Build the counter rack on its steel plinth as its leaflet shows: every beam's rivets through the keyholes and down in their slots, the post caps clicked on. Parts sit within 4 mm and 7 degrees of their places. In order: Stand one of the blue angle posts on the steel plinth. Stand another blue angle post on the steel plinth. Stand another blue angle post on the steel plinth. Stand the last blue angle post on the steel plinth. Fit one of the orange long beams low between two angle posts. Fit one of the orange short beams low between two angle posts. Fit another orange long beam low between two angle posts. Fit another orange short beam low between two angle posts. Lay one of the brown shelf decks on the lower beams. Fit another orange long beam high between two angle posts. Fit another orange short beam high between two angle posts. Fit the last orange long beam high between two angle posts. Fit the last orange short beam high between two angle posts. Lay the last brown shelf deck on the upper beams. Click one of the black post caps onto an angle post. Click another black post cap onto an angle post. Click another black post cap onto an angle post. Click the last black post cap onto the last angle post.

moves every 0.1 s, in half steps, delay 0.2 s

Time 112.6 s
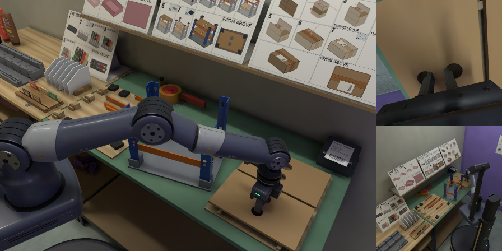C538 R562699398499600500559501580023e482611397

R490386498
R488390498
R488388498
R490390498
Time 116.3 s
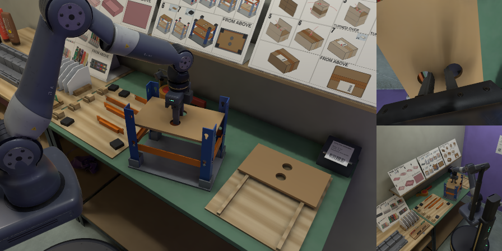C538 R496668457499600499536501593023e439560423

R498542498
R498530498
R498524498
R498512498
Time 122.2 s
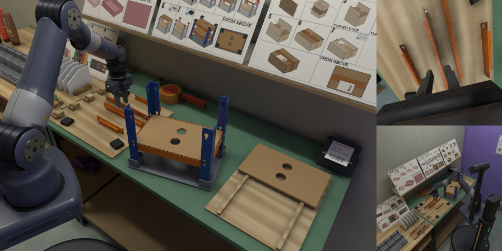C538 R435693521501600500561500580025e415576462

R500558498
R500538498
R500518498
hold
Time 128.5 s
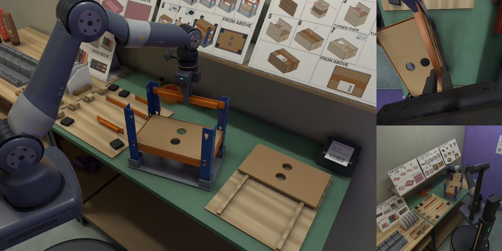C538 R504656477500600500536500593012e441565431

R498508498
R498502498
hold
hold
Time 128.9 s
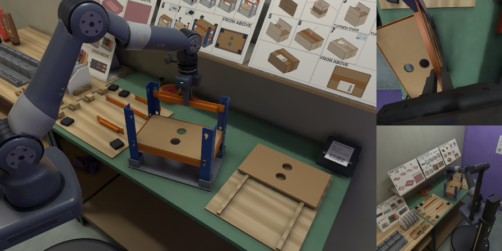C538 R504658477500600500536500593012e441565431

R498500498
R498500498500500500514
hold
hold
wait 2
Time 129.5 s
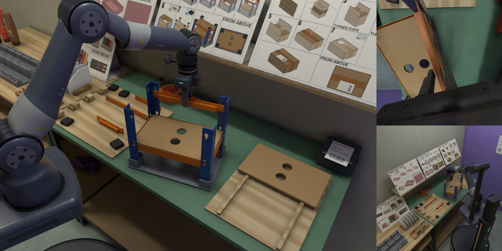C538 R504658477500600500536500593026e441565431

hold
R500476496
R498454498
R494446506500502500500
R487454516500504500500
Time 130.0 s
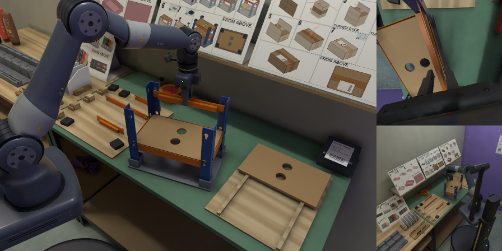C538 R504653476500600500536500593026e440564430

R477474537500508500500
R464492559500514500500
R453506574500516500500
R447514578500516500500
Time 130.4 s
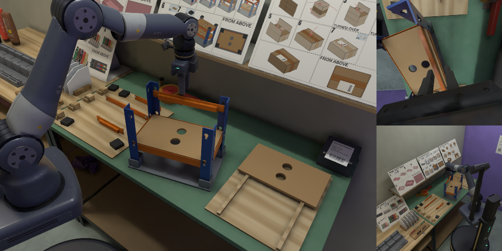C538 R500647485500600500542500591026e437564433

R445526578500516500500
R443540576502514500500
R446554566502508500500
R448564558502504500500
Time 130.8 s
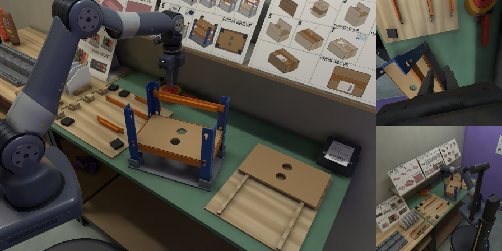C538 R488653502501600499553500585026e434568442

R450570552500504500500
R452572550
R452574550
R452572552502502500500
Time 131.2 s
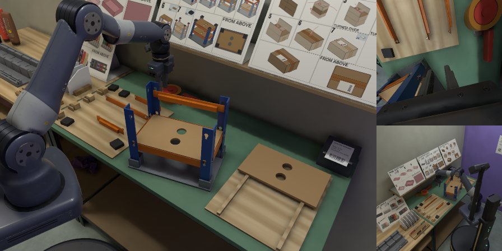C538 R477669515501600499555501583026e433574452

R454568556
R458564563502504500500
R462560571
R465554575502504500500
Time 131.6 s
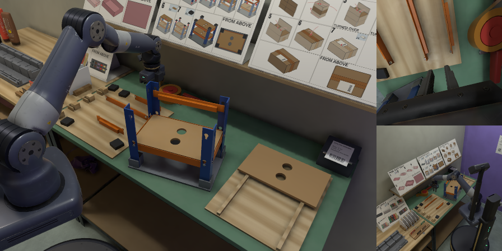C538 R467684528501600499557500582026e431585463

R469548571502504500500
R476540563502504500500
R482530547500504500500
R489518530
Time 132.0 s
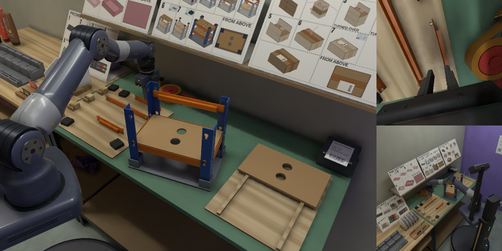C538 R461696544500600500559500581026e428602473

R494506514
hold
hold
hold
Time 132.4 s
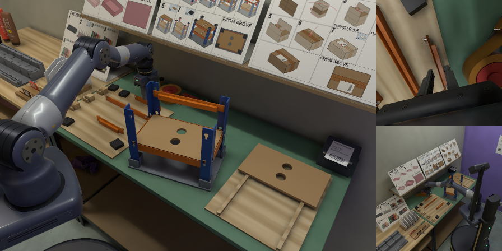C538 R459698548501600499560500580026e428608476

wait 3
R502496496
hold
R500498498
hold
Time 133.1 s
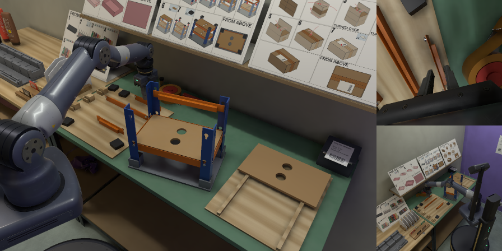C538 R460698548501600500560500580026e428608476

R498502498
R498518498
R498536498
R500540498
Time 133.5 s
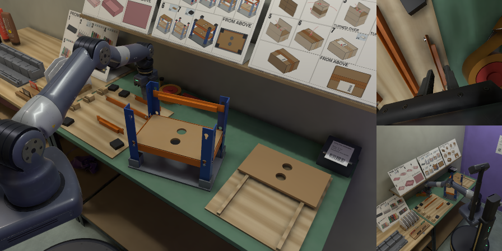C538 R459700548501600500560500580026e428609476

R500532498502502500500
R500516498
hold
hold
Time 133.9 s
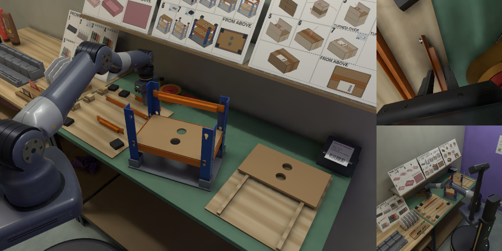C538 R459707548500600500561500580026e428613477

R498498498500500500474
hold
hold
hold
hold
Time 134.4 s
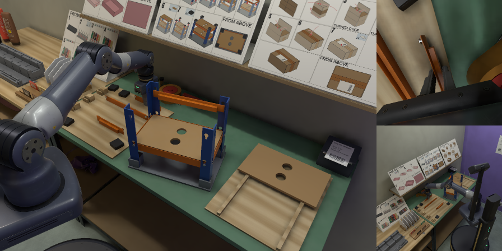C538 R459707548500600500561500580013e428613477

hold
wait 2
R500474496
R498450492
R493430478500508500500
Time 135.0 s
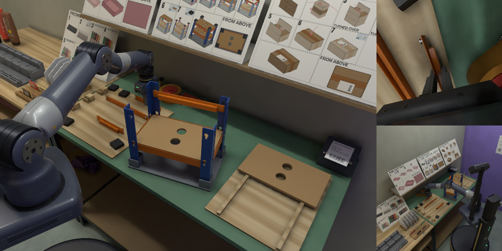C538 R459707548500600500561500580012e428612477

R487424460500518500500
R482418445500526500500
R478416435500530500500
R478418433500532500500
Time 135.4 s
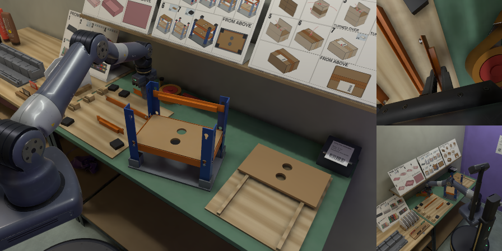C538 R457692543501600500568499574012e426593470

R478416433500532500500
R476416433498530502500
R476416433498530502500
R478416433500532500500
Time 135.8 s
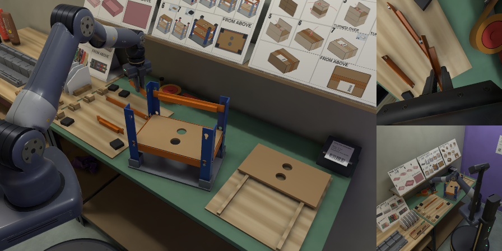C538 R453674528501600501583499556012e421573457

R478416433500532500500
R476418431498532500500
R478420429498532500500
R481422427500532502500
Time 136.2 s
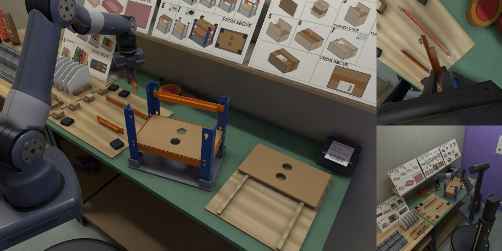C538 R448656514501600501594499534012e415559442

R483426425500532502500
R487438425498530500500
R492456436498524500500
R498476450500518500500
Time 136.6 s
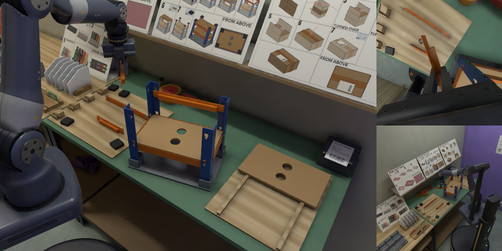C538 R443640499501600501599499511012e408550425

R503490460500514500500
R520498455500516500500
R538504445500522500500
R558508438500528500500
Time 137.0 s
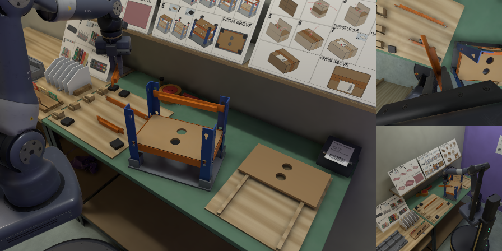C538 R444636488501600500600499497012e405547417

R574510435500530500500
R578512441500528500500
R572512450498526500500
R555508464498520500500
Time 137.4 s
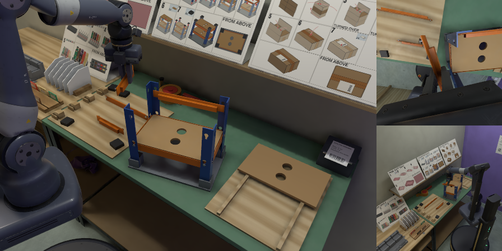C538 R457638475500600501597500477012e408546413

R535504479500512498500
R518502489500506498500
hold
hold
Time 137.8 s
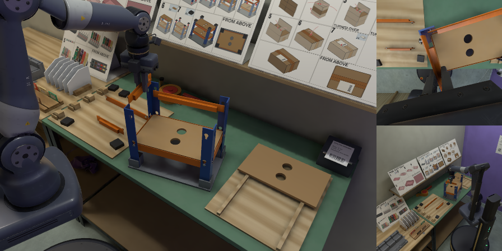C538 R467640468501600500593499464012e412547414

hold
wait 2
R498500500
hold
hold
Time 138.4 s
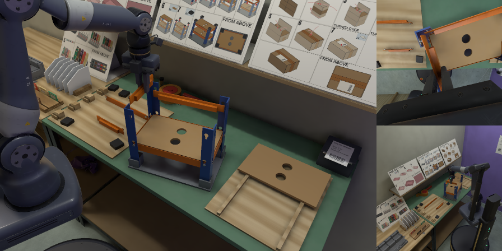C538 R468640468501600500593499464012e412547414

hold
R500520498
R500542498
R500552500
R498550500
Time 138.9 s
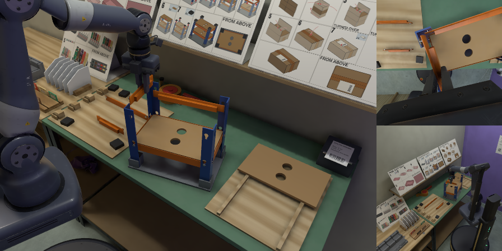C538 R467643468501600500593499464012e413548415

R494540500
R492528500
R490514502
R488504504500500502500
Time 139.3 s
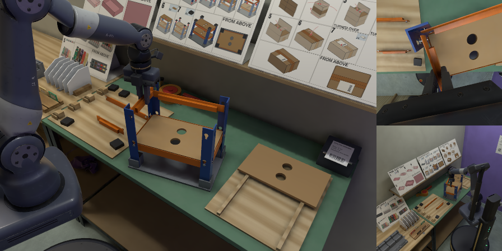C538 R467653469501600500593499464012e416549418

R488498504
R490500502
R494506500
R498514500
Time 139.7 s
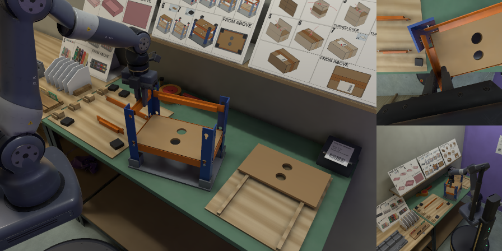C538 R464655470500600500593500464012e415549419

R500518498
R502516498
R500510498
hold
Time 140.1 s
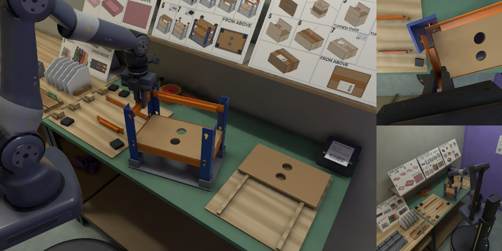C538 R464658470500600500593500464012e417550420

R500504498
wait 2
R500502498
R500502498500500500514
hold
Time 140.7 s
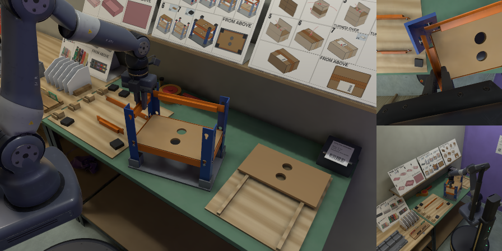C538 R464658470500600500593500464012e417550420

hold
R500498498
hold
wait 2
R500474498
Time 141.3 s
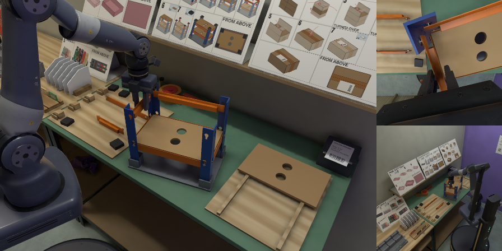C538 R464658470500600500593500464026e417550420

R498448500
R494438504500496500500
R488444510500492500510
R473472523500484500500
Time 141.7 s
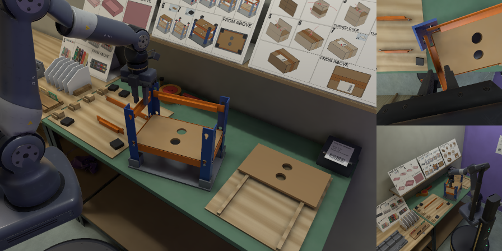C538 R464649470500600500594500465026e413548417

R459502535500474500500
R450526546500468500500
R446540552500464500500
R446548558500462500500
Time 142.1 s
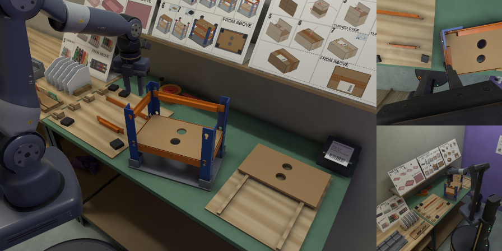C538 R456648478500600499598499482036e411548419

R452548560502462500500
R458546561502462502500
R464542561500464502500
R472534551502472500500
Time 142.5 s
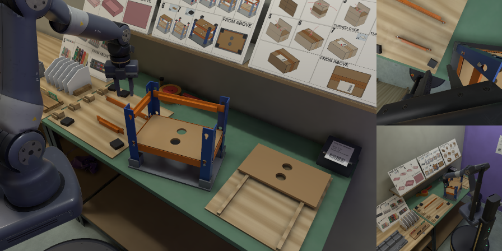C538 R445659491500600499599500511036e412552430

R481526537502480500500
R487520528502484500500
R489518528502484500500
R484528543500476500500
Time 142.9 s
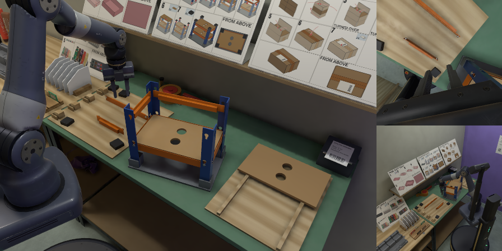C538 R441665501500600500596500529036e412556438

R482538559500470500500
R481546571500464500500
R485546574502462500500
R489546576502462500500
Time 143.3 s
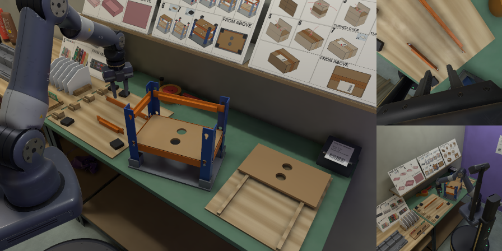C538 R437674513500600499587500549036e413564450

R493544576502462500500
R497542572500464500500
R500536562500470500500
R500528548502476500500
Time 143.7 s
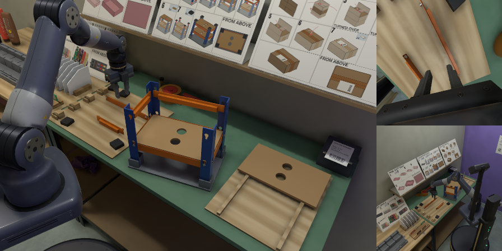C538 R435684530500600499570500571036e414577463

R499518532502484500500
R500506514502492500500
R500500502
hold
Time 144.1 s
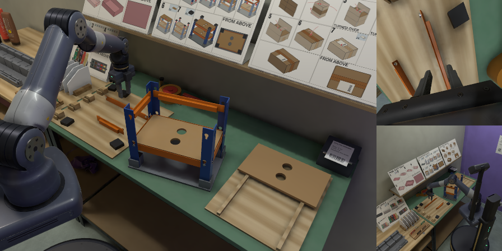C538 R435689538500600499560500580036e415585469

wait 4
R500496498
hold
hold
hold
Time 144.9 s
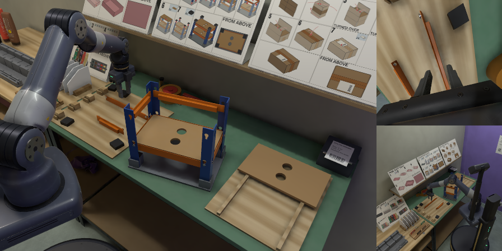C538 R435688538500600500560500580036e415585469

R500524496500500500490
R500550496
R500566498
R500566498
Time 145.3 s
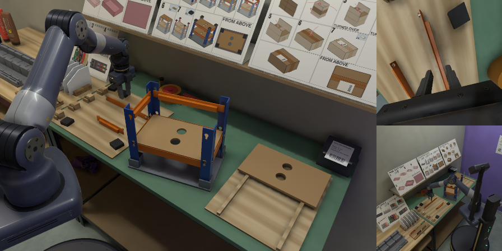C538 R436694538500600499560500580026e415587470

R500556496
R500540498
R500520498
hold
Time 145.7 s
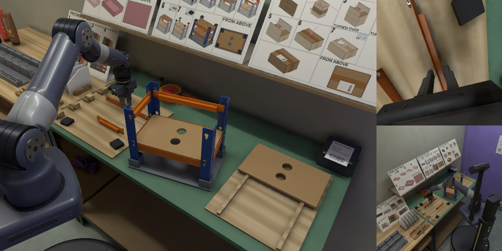C538 R436706538500600500560500580026e417594474

hold
R498498498500500500474
hold
hold
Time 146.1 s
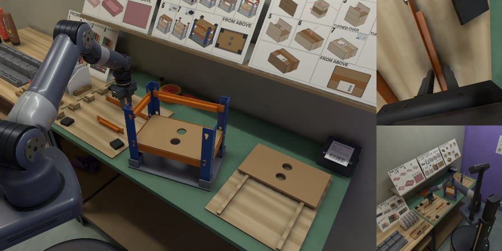C538 R436707538500600500560500580024e417595474

hold
hold
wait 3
R500476498
R502448496
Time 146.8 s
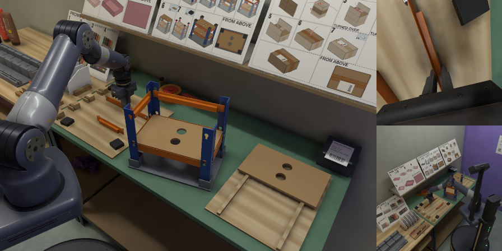C538 R435707538500600500560500580012e417595474

R508420488
R517406479500498500500
R527402467500494500500
R536410457500492500500
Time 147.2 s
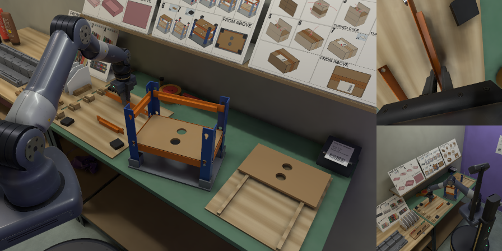C538 R437695536500600500560500580012e416585469

R542412451500492500500
R542414449500492500500
R544412450500490500500
R544412450500490500500
